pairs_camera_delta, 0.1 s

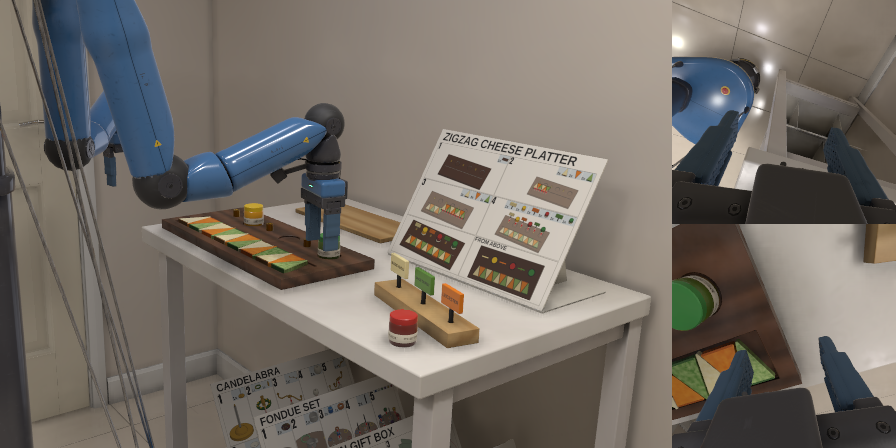R -28 29 1535, -3 96 27, 46 25 -85, 66. L -523 -115 2006, -2 96 26, 68 -18 71, 85. Base. Camera 520, 2 -96 -26

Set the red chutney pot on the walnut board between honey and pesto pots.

R: position x=+31 y=+17 z=-59 rotation rx=-0.5 ry=+0.1 rz=-0.2 | L: position x=+0 y=+0 z=+0 | base forward=+0 left=+0 turn_left=+0.0
